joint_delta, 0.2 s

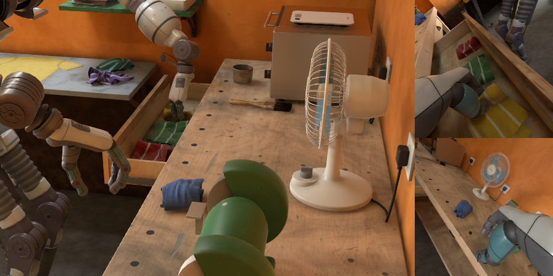R joints 109 103 -95 113 103 -41 -23, 532 -567 1003, 8 4 -100, 90 42 9, 43, tips 21 26 153, 30 90 155, 6 90 155. L joints 64 82 -76 106 96 -51 -76, 461 491 730, 1 28 -96, 0 96 28, 0, tips 22 -51 152, 29 -71 154, 6 -68 153. Torso joints 477. Base. Camera 956 -1598 1614, -16 89 -42, 98 18 1

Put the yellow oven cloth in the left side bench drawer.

R500500500500500500500501t500500500i500500500m500499500 L496496499498501506499500t501491497i500508497m500500499 B500500500
